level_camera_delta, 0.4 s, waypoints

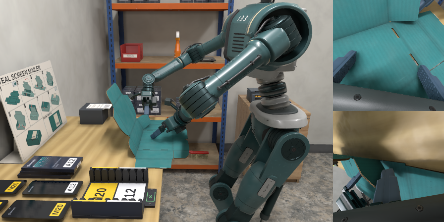R -94 437 1251, -1 71 -70, 2 70 71, 0. L -15 453 1132, -56 66 50, 66 -2 75, 110. Base. Camera 1252, 0 30 95, 100 0 0

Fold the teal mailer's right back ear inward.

R520486448500500500500 L502510498501499495501 B500500500
